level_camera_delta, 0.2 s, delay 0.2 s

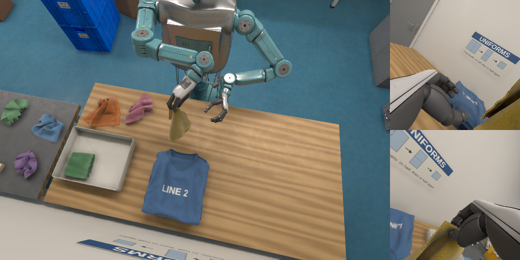R -87 790 412, -34 87 -34, -62 -49 -62, 0, tips 15 43 122, 21 56 125, 2 58 126. L 68 984 473, -83 20 -53, -54 0 84, 42, tips 15 -18 124, 21 -75 125, 4 -76 125. Base. Camera 1982, -1 93 37, 100 1 0

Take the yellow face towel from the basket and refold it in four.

R500500500t505532481i498474487m503485492 L470499490500496500495t500498500i500502500m500503500 B500500500
